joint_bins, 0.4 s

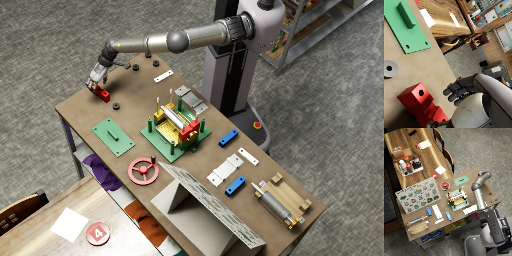R joints 146 64 -106 77 -79 53 80, -27 -714 72, -11 -5 -99, 44 -90 0, 46, tips 13 10 104, 18 68 105, 3 68 105, -10 69 102. Torso joints 766. Base. Camera 1207 -950 1646, -47 27 -84, 42 91 6

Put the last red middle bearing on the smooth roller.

129 139 139 123 134 117 118 147 128 128 128 128 128 128 128 128 128 128 128 128 128 128 128 128
